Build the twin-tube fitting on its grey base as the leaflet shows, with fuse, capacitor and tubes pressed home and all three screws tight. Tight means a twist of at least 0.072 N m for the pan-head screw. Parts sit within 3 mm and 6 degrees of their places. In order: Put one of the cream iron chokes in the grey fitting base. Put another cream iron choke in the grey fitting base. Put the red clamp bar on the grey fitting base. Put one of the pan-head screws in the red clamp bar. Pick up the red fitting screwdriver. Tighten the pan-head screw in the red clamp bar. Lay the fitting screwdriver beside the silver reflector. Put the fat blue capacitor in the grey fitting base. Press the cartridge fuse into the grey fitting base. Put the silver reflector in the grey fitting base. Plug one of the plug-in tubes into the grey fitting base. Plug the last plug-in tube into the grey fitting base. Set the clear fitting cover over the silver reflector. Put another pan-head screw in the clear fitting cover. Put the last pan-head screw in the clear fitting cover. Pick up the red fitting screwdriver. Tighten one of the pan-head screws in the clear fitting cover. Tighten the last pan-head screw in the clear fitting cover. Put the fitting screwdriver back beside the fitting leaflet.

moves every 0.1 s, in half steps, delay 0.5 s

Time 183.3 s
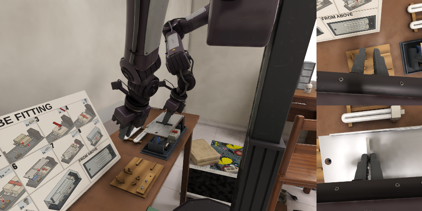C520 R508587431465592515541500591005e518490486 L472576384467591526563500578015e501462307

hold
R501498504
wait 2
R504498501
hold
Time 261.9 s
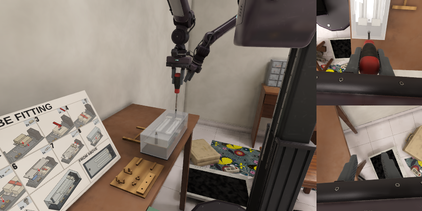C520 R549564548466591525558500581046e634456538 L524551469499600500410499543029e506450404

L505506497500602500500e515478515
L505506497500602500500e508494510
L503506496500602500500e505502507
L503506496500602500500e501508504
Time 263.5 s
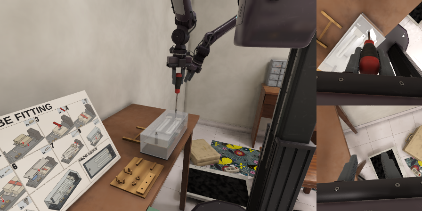C520 R549564548466591525558500581046e634456538 L525551469500600500599500515029e509444406

L501504496500602502500e501506504
L501504494500602502500
L501504496500594500500
L501504496500560500500
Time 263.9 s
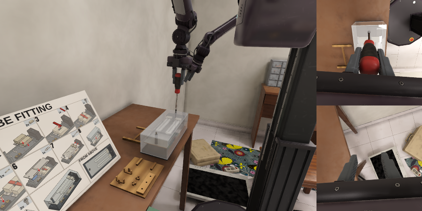C520 R549564548466591525558500581046e634456538 L525551469500600501575501434029e509443406

hold
hold
hold
L501494496500494500500
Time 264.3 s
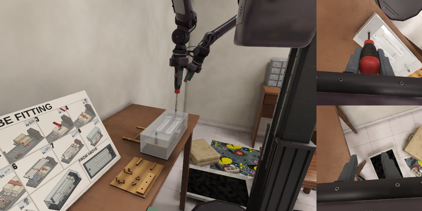C520 R549564548466591525558500581046e634456538 L525551469500600501518501402029e510442406

L503488496500482500500
L503488496500450500500
L503494496500416500500
L502498498500402500500
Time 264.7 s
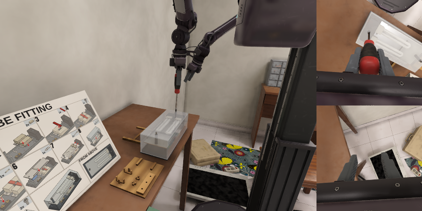C520 R549564548466591525558500581046e634456538 L525551469500600500501500400029e511440407

L502500498500400500500
L500500498502400502500
L500498498502400502500
L502498498500400500500
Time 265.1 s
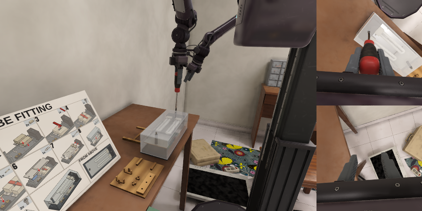C520 R549564548466591525558500581046e634456538 L525549469500600500538500407029e509442405

L500498498500400500500
L500498498500400500500e498514500
L500500498500398500500e500506502
L500498498500400500500e503498505
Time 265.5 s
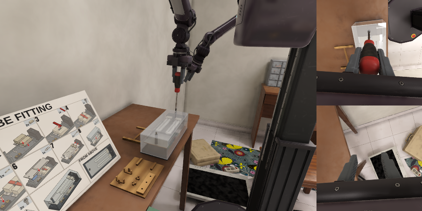C520 R548564548466591525558500581046e634456538 L525549469499600500587501451029e507448404

L501498496502400500500e502494502
Re500504502 L503498496502400500500e504500503
L501500496500400500500e503502505
L501500496500400500500e503506505
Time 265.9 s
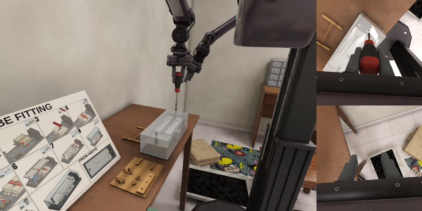C520 R548564548466591525558500581046e634456538 L524550469500600500593501536029e506454403

L500496498500398500500e503498505
L501498496500398500500e503504505
L501498496500400500500e503500505
L501500494500400500500e502498502
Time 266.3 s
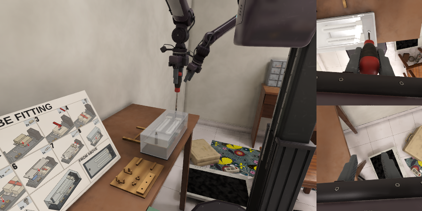C520 R549564548466591525558500581046e635456538 L524550469500600500542500591029e505454403

L503498496500400500500e503498505
L503498496502400500500e500504500
L503498496502400500500e500502500
L501498494500400498500e500498500
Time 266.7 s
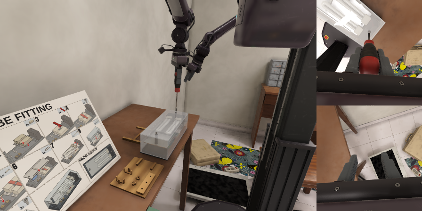C520 R548564548466591525558500581046e635456538 L524550469500600500466500594029e505454403

L501498496500406498500e502500502
L503506496500442500500
L503512496500488500500
L500508498500540500500
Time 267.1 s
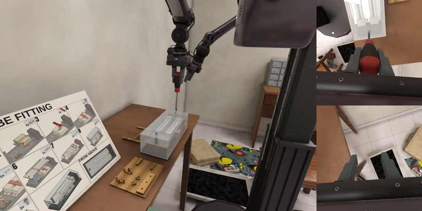C520 R549564548466591525558500581046e635457538 L524550469500600500410499544029e505454402

L502504498500584500500
L502504498500602500500
L502504498500606500500
L503504496500608500500
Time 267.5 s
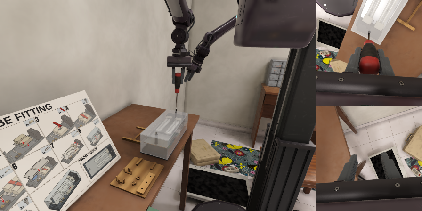C520 R549564548466591525558500581046e635456538 L524551469500600500400500503029e505455402

L505504497500608500500
L505504497500608500500
L505504497500608500500e510486510
L505504497500606500500e505502507
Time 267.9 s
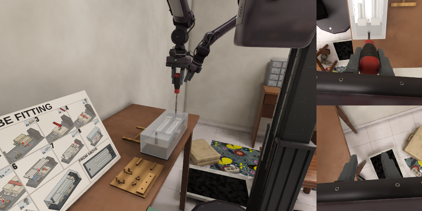C520 R549564548466591525558500581046e635456538 L524551469500600500425500566029e507449404

L503504496498606500500e501510504
L503504496498608500500e501508504
L503504495500606500500e501506504
L503504495500606500500e501506504
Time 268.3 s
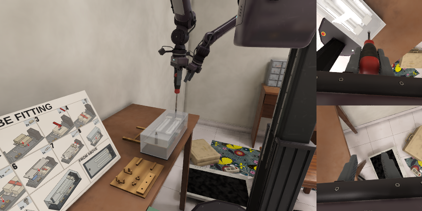C520 R549564548466591525558500581046e634456538 L524551469499600500497500600029e509444406

L503504495498608500500e503504505
L503504495498608500500e505502507
L503504495500606500500e503502505
L503504495500606500500e503502505
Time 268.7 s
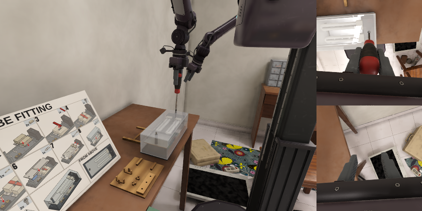C520 R549564548466591525558500581046e634456538 L524551469499600500570500572029e509444406

L503504495500608500500e501508504
L503504495500608500500e503500505
L501504496498606500500e503502505
L501504496500606502500e501508504
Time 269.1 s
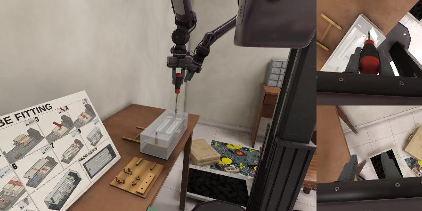C520 R549564548466591525558500581046e635456538 L525551469499600501600501499029e509444406

L501504494500608502500e501506504
L501504494500608500500
L501504496500600500500
L503504496500562502500
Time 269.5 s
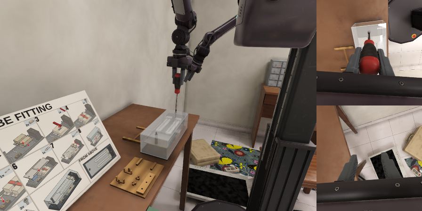C520 R549564548466591525558500581046e634457538 L525551469500600500569500427029e509443406

L503504496500522502500
hold
hold
L501494496500494500500
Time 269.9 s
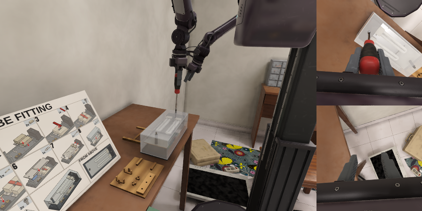C520 R549564548466591525558500581046e634456538 L525551469500600501497501400029e510440407

L501488496500482500500
L500488498500450500500
L502494498500416500500
L503498496500402500500
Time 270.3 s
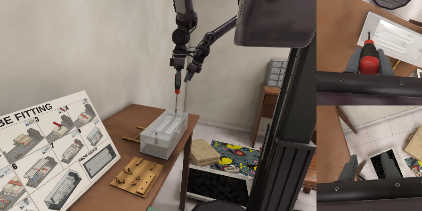C520 R549564548466591525558500581046e634456538 L525551469499600500488500401029e511439407

L502500498502400500500
L502500498502400500500
L500498498500400500500
L500498498500400500500
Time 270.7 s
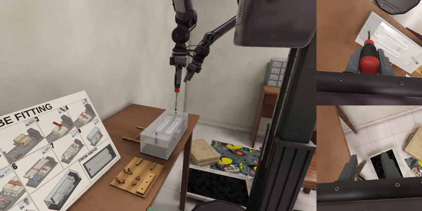C520 R548564548466591525558500581046e634456538 L525550469499600500516500401029e510440406

L502498498500400500500
L500498498500400500500e498516500
L500498498500400500500e503506505
L500498498502400500500e502498502
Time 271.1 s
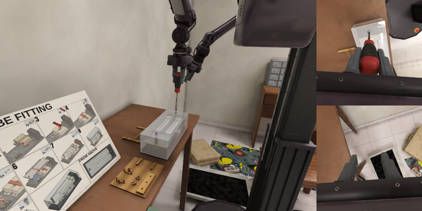C520 R548564548466591525558500581046e634456538 L525550469500600500580501441029e507448404

L503498496502400502500e502504502
L501500496500398500500e503502505
L501500496500398500500e505500507
L500498498500400500500e505496507
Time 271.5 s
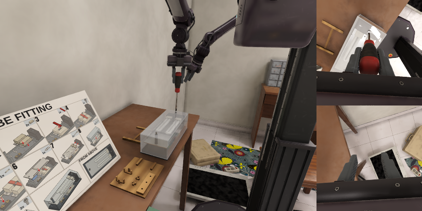C520 R549564548466591525558500581046e635457538 L524550469500600500597500523029e505454403

L503500496500400500500e503504505
L501498496500400500500e498504500
L501498496500400500500e503498505
L501498496500400500500e503500505
